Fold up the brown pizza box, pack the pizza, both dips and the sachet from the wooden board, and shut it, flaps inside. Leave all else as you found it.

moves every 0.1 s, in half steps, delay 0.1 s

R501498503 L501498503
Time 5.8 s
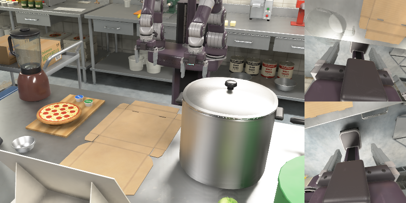C527 R496665685500600499407500536094e505561737 L553659623500600500407500537094e578569678

B501495501
B503482503
B505467507
B507456509
B508452509
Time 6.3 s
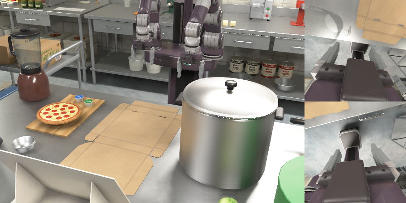C527 R486664687500600500406500534094e493561738 L544659626500600500406500535094e567569681

B508455508
B506467507
B503484504
hold
hold
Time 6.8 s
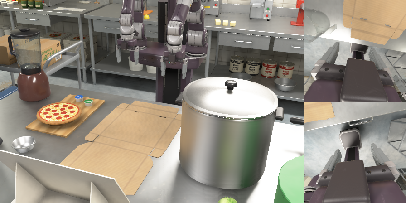C527 R472665688500600499405500532094e479561740 L531659628500600500406500533094e555569684

hold
hold
hold
hold
hold
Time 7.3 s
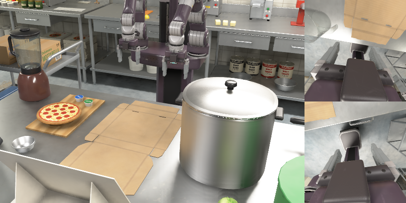C527 R472665688500600500405500533094e479561740 L531659628500600500406500533094e554569684

hold
hold
R502516464497500501460 L496518491497500501460
R501532425496502503460 L490540476495502502460
R503540405496502503460 L490550469495502502460
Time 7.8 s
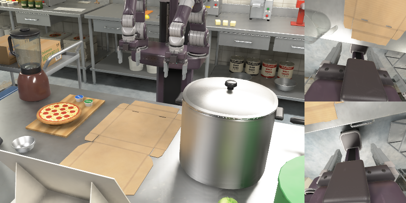C527 R473668681499600498406500533062e479563732 L531663626500600498406500534053e553571681

R505540404495502502460 L490548469496502503460
R505540409493502501460 L491546472495502502460
R504540411492502502477 L491546475494502503478
R504538411492502502500 L490546476494502503500
R503538408492502502500 L490546474494502503500
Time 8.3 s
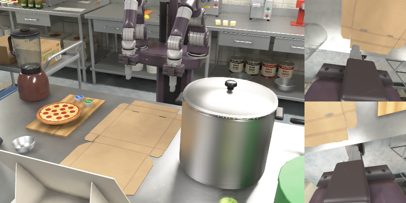C527 R474678658498600495406499535000e478572714 L528675618498600495406500535000e551577675

R504540406492502502500 L489546471495502502500
R504540406492502502500 L491546472495500502500
R503540408 L491548472492500502500
R504536415493502501500 L491544475492502502500
R503522446 L494526485
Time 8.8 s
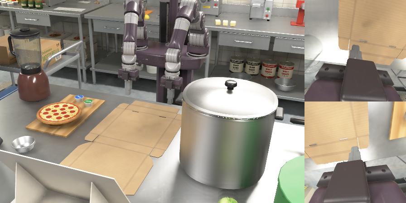C527 R475689633496600491407500536000e479587695 L526688610496599490407500536000e548587667

hold
hold
R500496504497500501500
hold
R500500500
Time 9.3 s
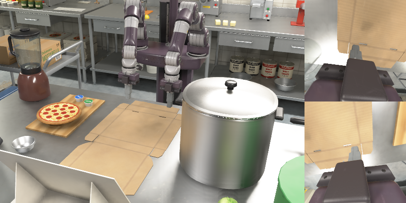C527 R475690629496599489407500537000e479592691 L525690609496599489407500537000e547589665

R499506497 L499504497
R494534483 L494534483
R487562470 L489564471
R488572473 L490572474
R494560485 L494558485
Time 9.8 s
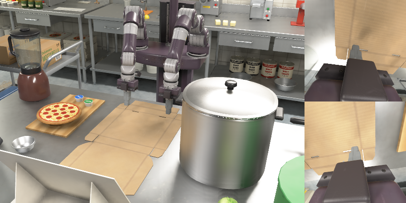C527 R473700624496599490407500537000e478599687 L524700604496599490407500537000e546596661

R499532497 L497530496
L501508503
hold
hold
hold
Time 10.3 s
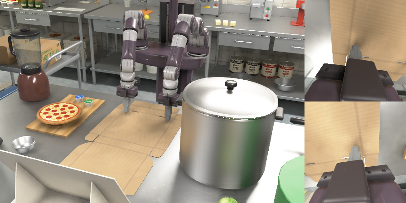C527 R473706623496599489407500537000e478605684 L523706603496599489407500537000e544602657

hold
hold
R501496503 L498496503
hold
hold
R499498502
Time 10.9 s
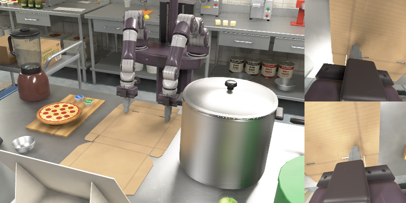C527 R473706623496599489407500537000e478605684 L523706603496599489407500537000e544602657

hold
R499500502
R501502503 L501502503
R501504503 L501504503
R499504502 L500504500
R499504502 L500504500
R499504502 L499504502
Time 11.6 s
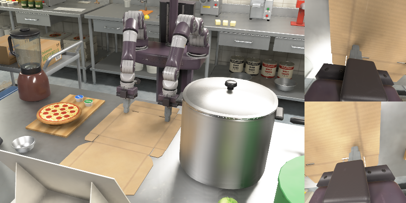C527 R473707623496599489407500537000e478606683 L523707603496599489407500537000e544603657

R499506513 L499506513
R498506533 L498506536
R497508551500498500500 L498506556502498501500
R495508559 L496508564
R494510561503498499500 L496508564
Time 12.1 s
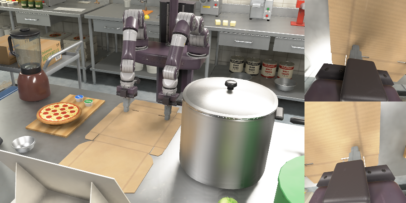C527 R472707628496599488407501536000e477602685 L523707608495599488407500536000e544599659

R496510557 L495510562501498498500
R496510557502498501500 L496510560
R497512558502498501500 L496510560503498499500
R496512560 L497512563
R496512560 L497510563
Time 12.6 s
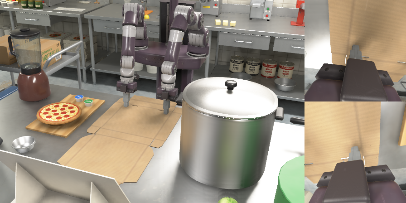C527 R471707643496599487406500535000e476594692 L522707624496599488406501535000e541592667

R496512560503498499500 L497510563503498499500
R496510560 L495510562
R496512560 L495510562502498501500
R496512560503498499500 L496510564
R498512549 L498510552
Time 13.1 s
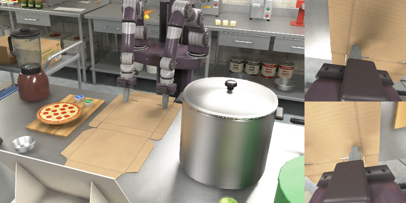C527 R470707657496599488406501533000e475589698 L521707639496599488406500534000e539588673

R500512530 L500510530
hold
L499510506503498499500
hold
hold
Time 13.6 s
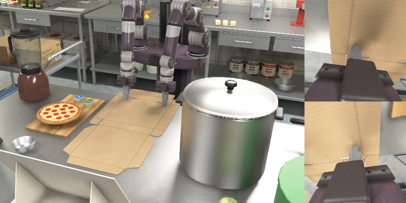C527 R469707661496599488406501533000e475588699 L521707643496599488406500533000e539587674

hold
R495484520501500489540 L515484513509500509540
R491458536501500478540 L529458521515502518540
R485442547497498464540 L543444526518502529540
R482446561495496451540 L553448537526502540540
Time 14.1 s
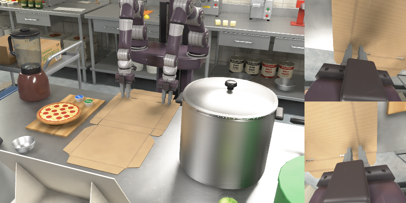C527 R468704664504599489406507533037e472585702 L523703645490599494406493533036e544583675

R478458563493496443540 L557460537530502549540
R475472557489498441519 L556474531530502553519
R469488551486498439500 L556488522528502557500
R466502548481500439500 L555502517525502558500
R472506537482500454500 L543508513516500546500
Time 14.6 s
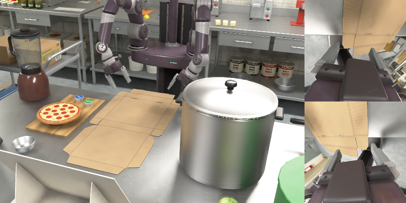C527 R461695681555582481423558527094e446588717 L540694653445581519423442527094e574587670

R487504520490500476500 L523504508508498523500
Re481508496 Le509508496
L501500503500500500500
L500500500
hold
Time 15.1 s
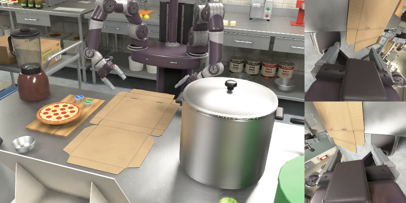C527 R458695684567570477433571523094e440592718 L544695655433571523433429523094e579591667

hold
hold
L503500504
hold
hold
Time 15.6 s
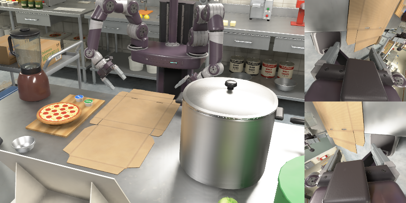C527 R458695684567571477433571523094e440592718 L544695655433571523433429523094e579591667

hold
R515514494 L485514506
R529530489 L472528509
R533536486 L466536511
R532532488 L471532511
R520520493 L482518508
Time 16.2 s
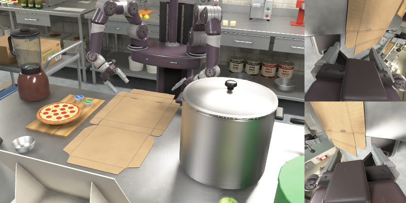C527 R463701682567570477433571523094e441596714 L539701656433571524433429523094e576595665

L495506504
hold
R501498503500500500460 L502498501500500500460
R501498503500500500460 L500498500500500500460
R500498500500500500460 L499498502500500500460
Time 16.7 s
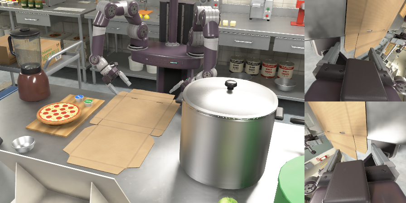C527 R465703681567571477433571523080e441598712 L537703657433571523433429523074e575597664

R502500501500500500460 L498498503500500500460
R502500501500500500460 L498500503500500500466
hold
L500500500
hold
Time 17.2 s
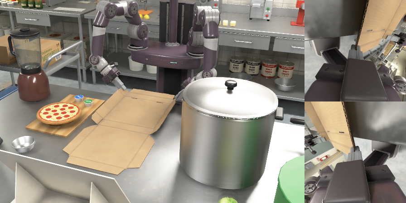C527 R465703681567570476434571523003e441598712 L536703657433570523434429523003e575597664

hold
L504500500
hold
hold
R504494500510500526500 L499494502491500472500
R510490499519500552500 L494490503482500446500
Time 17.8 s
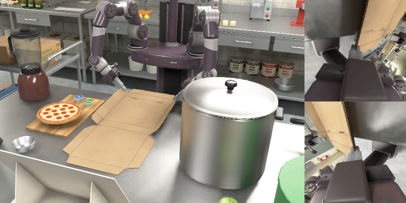C527 R465704681566571477433570523003e441598712 L536703657433571523433429524002e575597664

R512486500522498563500 L493486505479502435500
R511486501523498561500 L493486505480502438500
R508490498519498552500 L490490501481500448500
R506496497517498544500 L491496500483500456500
R508498498516500541500 L491498500484500459500
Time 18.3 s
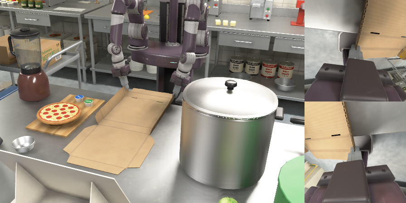C527 R468701680522597492408523532003e463582711 L533701658478597508408477532002e556581677

R510498499515502538500 L487498502487498463500
R509500500513502537500 L488500505487498465500
R509498500513504535500 L490498506488498468500
R510498499506522522500 L488498505491480479500
R512498495497542505500 L486500504495458497500
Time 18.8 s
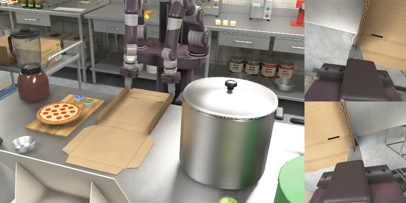C527 R471700679489599504408488536002e478579704 L531700658511599496405512529002e540578681

R513498493492556493500 L487500502499444511500
R510498494492562489500 L489498499501438514500
R507496492494564485500 L492496498503436515500
R502496492496562482500 L494494494506438515500
R500494491496562482500 L495494493508436514500
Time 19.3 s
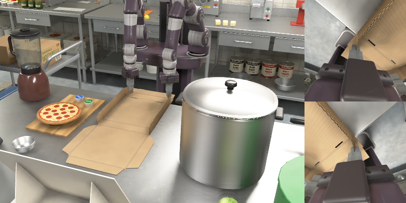C527 R475700676501600500436501577002e477579704 L526700658499600502402500479002e541579680

R499494493498564483500 L498494492508436514500
R496494491501566487500 L500496491509436509500
R492496489506566490500 L501496487509436505500
R491498488509564491500 L502498485511434501500
R488498489511564492500 L503500486513434501500
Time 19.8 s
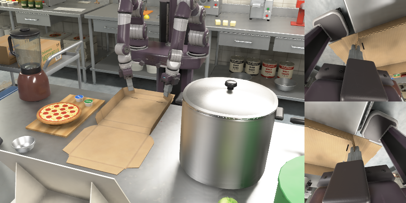C527 R475699671519598494488508599003e471580705 L523698655482598507429492430002e546579677

R490498490512564491500 L503502486516436500500
R490498490512564491500 L503500486516436500500
R488498489514562492500 L504500484517438498500
R484498488517562491500 L505502482517438498500
R482498487517562491500 L507502479517438498500
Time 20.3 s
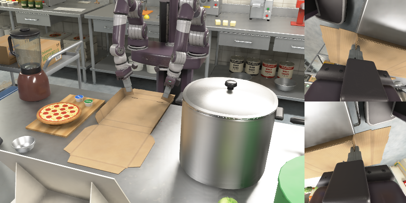C527 R474698667527596491544496590002e467581703 L521698651474596510479505402002e549580674

R481500489517562491500 L509502480517438498500
R480500491517560494500 L511504481516438495500
R479502493517560494500 L513504482517438494500
R480502495520560493500 L513506482517440494500
R480502495520558493500 L513504482515442494500
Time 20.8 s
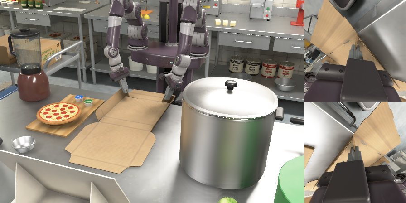C527 R469699663533594489586476545002e461584701 L523698645468594513539526412002e552583668

R490500501506522497500 L508502493504478500500
R501496510488476500500 L503498506489522508500
R508492514478452502500 L501496514480548512500
R510492515478446502500 L501496514479554513500
R510494515477444503500 L503496515479554513500
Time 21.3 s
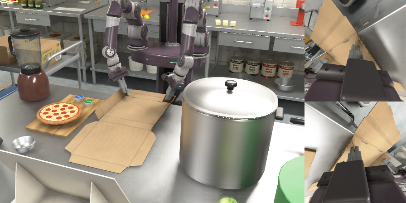C527 R469698664537592486580477555002e459584702 L523698646463592513528524407002e554583668

R507494516476444502500 L506496515479554513500
R504494518474446501500 L509498517478554515500
R501494519472448500500e487498507 L512498516477554517500
R501496519471448502500 L514500517475554516500
R501496519473448503540 L514500517476552514540
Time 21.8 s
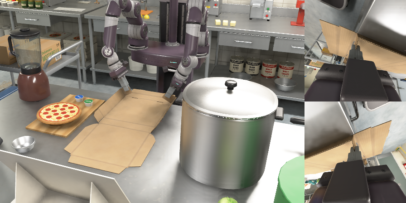C527 R471697668546587483539497592002e457584705 L524696650453587515473503404002e558583669

R498496515482466504540 L509502512484534507540
R501498507492486502534 L506500506495516502528
L503498504498504499500
R501498503 L501498503
hold
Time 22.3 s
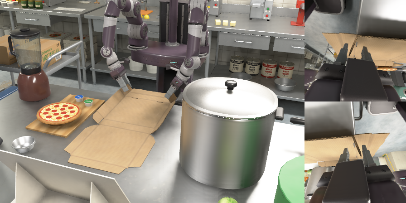C527 R471697670547586483524506597044e456584706 L525697652453586517459495409044e559583669

hold
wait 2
R483468509497494501500 L519468495497504501500
R469442519493486501540 L535442490494512499540
R474448527483472502540 L535446494487526499540
R486470529474458501540 L528468500480538498540
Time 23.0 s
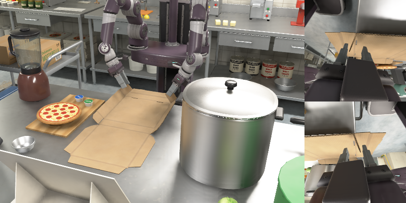C527 R468691672548586483520508598045e456580710 L529691650454587516455493411048e562579672

R491482529469452501518 L523482497476544498514
R492486527467450502500 L519488495476546498500
R494496527469456501500 L511490497477550496500
R494504524474462501500 L500490496479552497500
R492512523477470501500 L488492493481556496500
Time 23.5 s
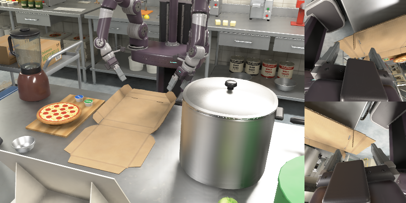C527 R465686679554582480477537590094e452578717 L534685649462592515421477443093e563574678

R491520520478476502500 L480496491481558496500
R492522518481478501500 L476498489481558496500
R491522520483478502500 L476498489482560495500
R493522521481478501500 L476498489482558495500
R493522521480478503500 L476498489483558497500
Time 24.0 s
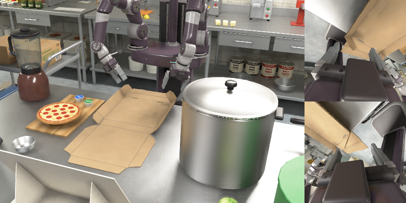C527 R462691684558579478459551575094e447582717 L529684647473595516404475491093e557575678

R493522521480478503500 L476498489483558497500
R493522521481478501500 L477496487481558496500
R492522518481480501500 L476496486481558496500
R492522518483480502500 L476498486482558495500
R491522520482478504500 L476498486482558495500
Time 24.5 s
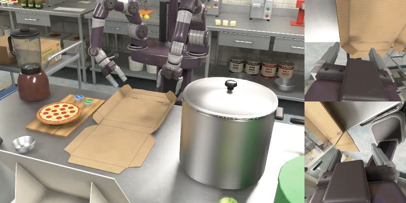C527 R460697689562575476445563555094e440589718 L523684643485598512413481546093e551576678

R493522521480478503500 L477496487483558497500
R493522521481478501500 L477496487483558497500
R494522519481480501500 L474498485483556497500
R497524517485484503500 L461506480486546497500
R500526512489488503500 L447514475488534498500
